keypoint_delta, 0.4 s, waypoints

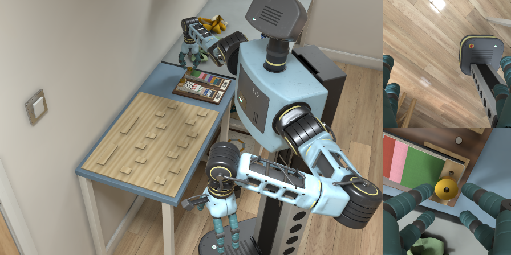R 10 1221 1810, 0 100 0, -100 0 -2, 30, tips 18 -23 131, 19 24 131, -19 23 131, -19 -23 131. L 77 891 634, 0 100 0, -35 0 94, 112, tips 19 66 131, 19 -66 131, -19 -66 131, -19 66 131. Base. Camera 1288, 1 67 74, 100 -2 0

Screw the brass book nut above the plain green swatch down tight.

R485503491474501538528501461i500500500m500500500r500500500 L500500500500500499500500499 B500500500
